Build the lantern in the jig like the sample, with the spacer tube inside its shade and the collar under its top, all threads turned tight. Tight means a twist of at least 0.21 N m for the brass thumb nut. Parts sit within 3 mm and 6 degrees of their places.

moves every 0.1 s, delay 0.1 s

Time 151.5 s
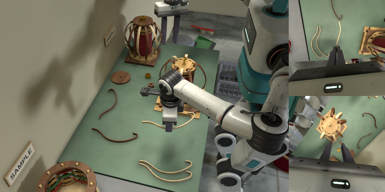C543 R525667516500599484401497486038e568612587 L521702428504598520498480598004e573637364

R513480488485541490500 L510461526509477490500
R513481488485541490500e518494520 L513464531509478489500
R513480488486541487500 L514467534509478489500
R513480489486540483500 L515470536509478489500
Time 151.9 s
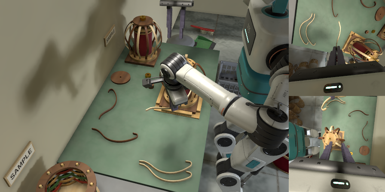C543 R531658510498593462413517545038e575610596 L526685441510593535461471588004e573632365

R513481489485538480500 L516471538509479489500
R513480489485536477500 L516471538509479488500
R513480489485535476500 L515471539509478488500
R512481489486533477500e517497514 L514472539509478488500e499491502
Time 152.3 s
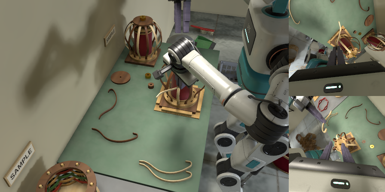C543 R537649505500580440467556576038e582611602 L534671460511585552427471562004e571630366

R510483491488529480500 L513475540510479487500e498489504
R508485493490524483500 L512478542509480487500e495491505
R505490495493517488500 L510483541508482487500
R503494497495510492500 L507487538508484487500
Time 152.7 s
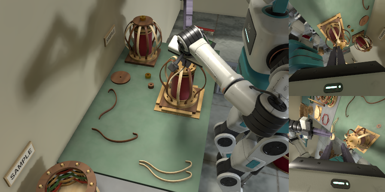C543 R540643502496572431503569572038e588609607 L538663476510577563410480538004e569626369

R501501493497505496500 L505492531507487489500
R499511486 L503496521505491493500
R498520480 L502498511503496496500
R497524477
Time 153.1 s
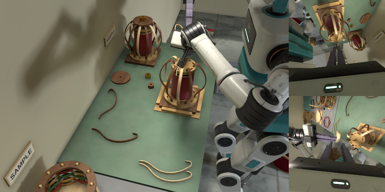C543 R540649495496571429509571570038e586609605 L540660486509571570404489524004e566625371

R497522480 L499500500
R498516485
R499509490500501500500 L500500500
R500504496
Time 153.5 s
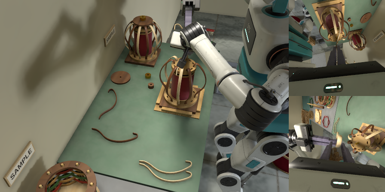C543 R539655490496571429509571570038e581610601 L540660486510570570404489524004e566625371

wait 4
R500500500500500500462
hold
hold
hold
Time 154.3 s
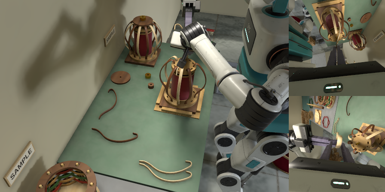C543 R539655490495571429510571570038e581610601 L540660486510571570404489524004e566625371

hold
hold
hold
hold
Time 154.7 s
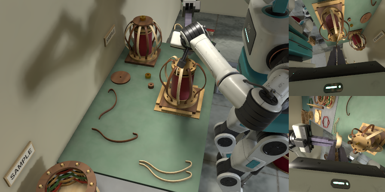C543 R539655490496571429510571570011e581610601 L540660486509571570404489524004e566625371

L500500500500499500519
hold
hold
hold
hold
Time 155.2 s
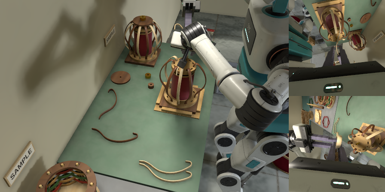C543 R539655489496571429510571570011e581610601 L540660486509571570403489523023e566625371

hold
L499495496
L498487487
R503498501503499500500 L496486475498503502500
R508494504508497500500 L493492463496508505500
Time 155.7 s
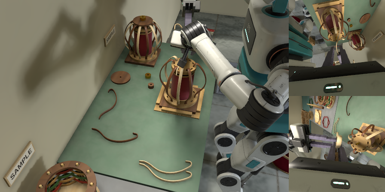C543 R539655490496571430509570570011e581609601 L539657482509571570404489524023e569625369

R516489508516495501500 L490505456494512509497e513504490
R524484512523493501500 L489520455492516512500
R532482517529491501500 L488528456490518514500
R539485523533488501500 L487531457489519514500
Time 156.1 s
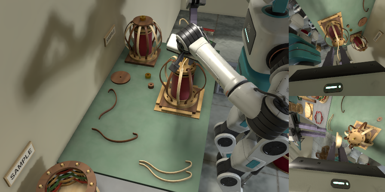C543 R550648495501590457500543590011e583595591 L534663461511580559415476547023e573628365

R543494528533486500500e512465463 L486531456489519514500
R542505529529486499500 L487531456490519514497
R534521524521488499500 L487530456490519513500
R521538515511492499500 L486529457490520512500
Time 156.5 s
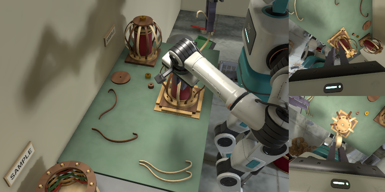C543 R567650506505600498481503598011e587584579 L528676441508589544439470573017e577633362

R511548508504496499500 L486529457489521510500e505503497
R508551504501497499500 L487530457489521508500e503503498
R507551502 L487529456489521508500e503504498
R507550501499499500500 L487530456489522508500
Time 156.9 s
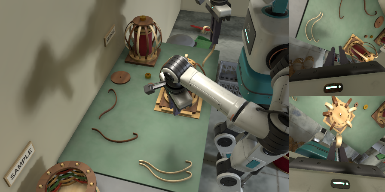C543 R571670509506600502476499597011e582588579 L523688425507595530465475590017e579635361

R506549501499499500500 L487531459489522507500
R505547502 L488535463490521506500
R504538501e489506490 L490540468491519506500
R503525500 L492544474491517505500
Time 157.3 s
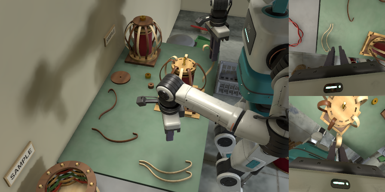C543 R573691509506600502475500597011e576593576 L517703407504599513498487599017e580638360

R502513500 L495546483492514504500
R501505501 L497547490494512503500
R500501501 L498539495496509502500
L499527498497505501500
